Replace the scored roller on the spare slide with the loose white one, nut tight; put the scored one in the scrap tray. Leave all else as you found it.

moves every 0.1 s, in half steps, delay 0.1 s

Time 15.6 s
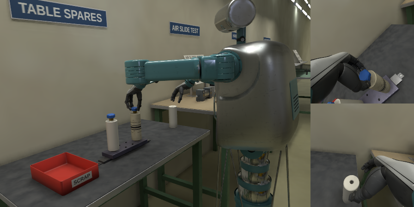C511 R535571644459590483462500593080t515499624i521594625m504594625e636545628 L472564560500600501588500452031t514476624i521430625m504430625e485511475

L498500501497384500500t504480495i499514496m500507498
L498500501497384500500i499513497e531504606
L501500502497382500500e539484607
L500502500497382500500e548462605
L500500500497408500500t502490498i500506498m500503499e543464580
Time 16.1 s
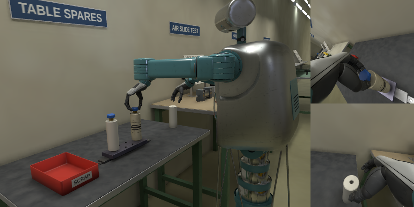C511 R536571644459590483462500593080t515499624i521594625m504594625e636545628 L472564560500600501585500552031t514477624i521431625m504431625e493508501

L501498502500454500500t500501500i500501500m500501500
L501498502500512500500i500499500m500499500e499478496
L501500502499568498500t501502500i500499500m500499500e478464453
L503500500499602498500t501502500i500498500m500498500
L503500498499612498500t500503500i500497500m500498500
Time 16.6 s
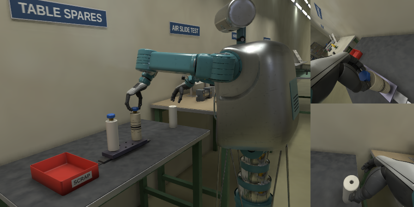C511 R535571644459590483462500593080t515499624i521594625m504594625e637545628 L472564561500600501595500531035t514479624i521429625m503429625e492501497

L503502498500614500500t500505500i500495500m500494500
L503500500500614500500i500495500m501494500
L503500500500614500500m501496500e480504404
L502498499500614500500t501501500
L500500497499608498500
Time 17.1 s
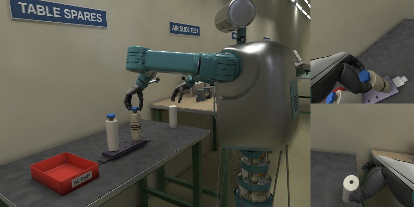C511 R536571644459590483462500593080t515499624i521594625m504594625e637545628 L473564560499600500575500434046t514484624i521423625m504423625e485501472

L499500498500594497500e497508454
L497500500502582499500
L497498500502578499500
L497500500502578499500
L497500500500578500500e498552517
